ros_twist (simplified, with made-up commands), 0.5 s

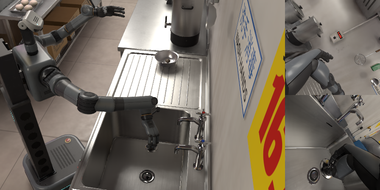R 384 -672 823, -25 -14 -96, -16 -97 18, 13, tips 17 33 123, 25 63 125, 6 62 124, -14 58 121. L 596 11 1270, -7 -98 17, -99 9 9, 96, tips 17 13 122, 29 -106 123, 6 -107 125, -18 -107 121. Camera -259 -1500 2089, 43 62 -66, 82 -58 0

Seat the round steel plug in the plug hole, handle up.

right_twist: {linear: {x: -0.088, y: -0.066, z: -0.192}, angular: {x: 0.00, y: -0.01, z: -0.14}}
right_gripper: {position: 0.000}
right_thumb: {thumb_x: 0.000, thumb_y: 0.000, thumb_z: 0.000}
right_index: {index_x: 0.000, index_y: 0.000, index_z: 0.000}
right_middle: {middle_x: 0.000, middle_y: 0.000, middle_z: 0.000}
right_ring: {ring_x: 0.000, ring_y: 0.000, ring_z: 0.000}
left_twist: {linear: {x: 0.000, y: 0.000, z: 0.000}, angular: {x: 0.00, y: 0.00, z: 0.00}}
left_gripper: {position: 0.096}
left_thumb: {thumb_x: 0.000, thumb_y: 0.000, thumb_z: 0.000}
left_index: {index_x: 0.000, index_y: 0.000, index_z: 0.000}
left_middle: {middle_x: 0.000, middle_y: 0.000, middle_z: 0.000}
left_ring: {ring_x: 0.000, ring_y: 0.000, ring_z: 0.000}
